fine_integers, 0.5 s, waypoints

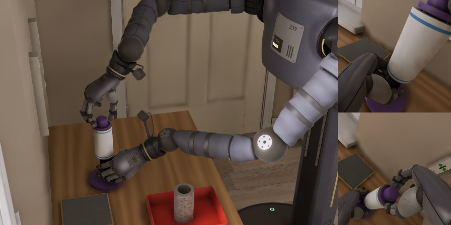R 653 -120 222, 0 -1 -100, 100 0 0, 38, tips 14 20 124, 24 73 126, 6 73 125, -10 40 65, -22 40 58. L 659 -122 54, 45 -70 -56, -84 -54 -1, 19, tips 16 -28 124, 21 -60 125, 4 -65 126, -12 -64 121, -27 -58 108. Base. Camera 1058 1142 1067, -37 -76 -53, -90 44 0
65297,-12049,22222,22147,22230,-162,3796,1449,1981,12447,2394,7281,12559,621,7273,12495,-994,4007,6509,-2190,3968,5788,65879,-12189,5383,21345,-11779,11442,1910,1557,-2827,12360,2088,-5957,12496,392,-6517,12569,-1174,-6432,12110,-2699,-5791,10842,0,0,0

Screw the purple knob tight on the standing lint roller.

65525,-12135,22203,11232,29307,2,3814,1408,2048,12416,2391,7287,12557,620,7327,12494,-1005,4006,6618,-2127,3871,5955,65946,-11931,4700,21390,-11691,11353,406,1633,-5922,11158,2001,-4675,12003,438,-5410,12170,-1102,-5970,12058,-2875,-5810,10860,3,0,-2
